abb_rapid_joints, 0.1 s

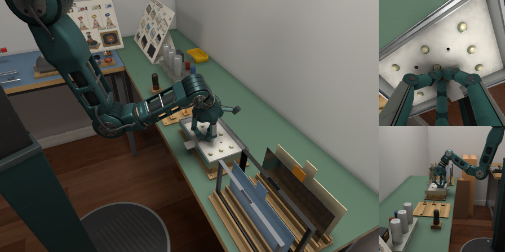R joints 43 7 112 31 -91 137, 386 -206 53, 1 0 -100, -99 -15 -1, 3, tips 0 -9 151, 9 5 151, -9 5 151. Torso joints 675. Base. Camera -116 -620 643, 54 54 -64, 70 -71 -1
MoveAbsJ [42.8,6.7,112.2,30.6,-90.6,136.7], vmax, fine, tool0;
g_MoveTo 3.2;
Set_thumb [0.0,-8.5,151.3];
Set_index [9.0,5.2,151.2];
Set_middle [-9.3,5.4,151.2];
Set_torso [674.6];
Set_base [0.0,0.0,0.0];

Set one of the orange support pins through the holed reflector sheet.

MoveAbsJ [42.8,6.6,111.7,30.4,-90.6,136.6], vmax, fine, tool0;
g_MoveTo 0.1;
Set_thumb [0.0,1.5,145.3];
Set_index [-4.0,-2.3,142.7];
Set_middle [3.7,-2.1,142.7];
Set_torso [673.8];
Set_base [0.1,0.0,0.0];
